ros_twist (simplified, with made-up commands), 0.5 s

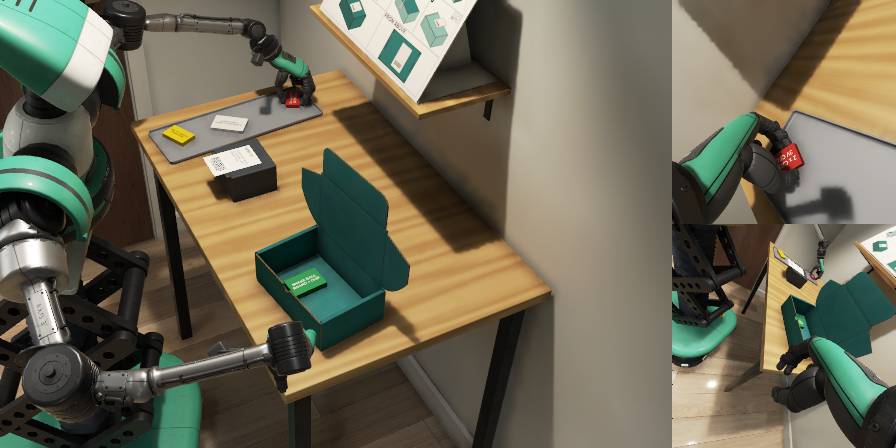R 456 -384 141, 0 1 -100, -1 100 1, 26, tips 14 27 125, 24 67 125, 6 67 126, -10 41 66, -21 39 59. L 488 625 19, 0 0 -100, -100 4 0, 34, tips 15 -17 125, 24 -66 125, 7 -67 125, -10 -40 66, -22 -39 60. Base. Camera 480 -1266 1255, 5 75 -66, 100 -5 2

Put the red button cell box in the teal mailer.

right_twist: {linear: {x: 0.000, y: 0.000, z: 0.000}, angular: {x: 0.00, y: 0.00, z: 0.00}}
right_gripper: {position: 0.026}
right_thumb: {thumb_x: 0.000, thumb_y: 0.000, thumb_z: 0.000}
right_index: {index_x: 0.000, index_y: 0.000, index_z: 0.000}
right_middle: {middle_x: 0.000, middle_y: 0.000, middle_z: 0.000}
right_ring: {ring_x: 0.000, ring_y: 0.000, ring_z: 0.000}
right_little: {little_x: 0.000, little_y: 0.000, little_z: 0.000}
left_twist: {linear: {x: 0.000, y: 0.000, z: 0.000}, angular: {x: 0.00, y: 0.00, z: -0.01}}
left_gripper: {position: 0.016}
left_thumb: {thumb_x: 0.002, thumb_y: -0.041, thumb_z: -0.008}
left_index: {index_x: -0.002, index_y: 0.007, index_z: -0.004}
left_middle: {middle_x: -0.002, middle_y: 0.019, middle_z: -0.006}
left_ring: {ring_x: 0.000, ring_y: 0.000, ring_z: -0.010}
left_little: {little_x: 0.002, little_y: 0.000, little_z: -0.007}
cmd_vel: {linear: {x: 0.000, y: 0.000}, angular: {z: 0.000}}
